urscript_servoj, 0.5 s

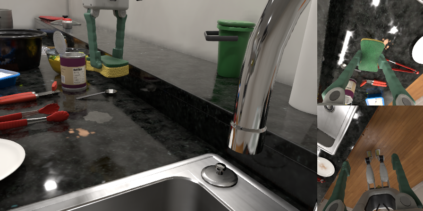R joints 163 1 -97 100 -75 41 -168, 433 17 1185, 0 0 -100, 0 -100 0, 124. L joints 9 127 -7 83 -62 37 68, 454 719 1073, 0 0 -100, -50 -87 0, 43. Torso joints 428. Camera 731 99 1213, -21 91 -35, 97 24 6
servoj([2.8376, 0.0246, -1.6940, 1.7525, -1.3093, 0.7183, -2.9347]) # right
rq_move(0) # right
servoj([0.1526, 2.2143, -0.1163, 1.4570, -1.0861, 0.6522, 1.1831]) # left
rq_move(166) # left
set_torso([0.428])

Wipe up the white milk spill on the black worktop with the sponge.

halt
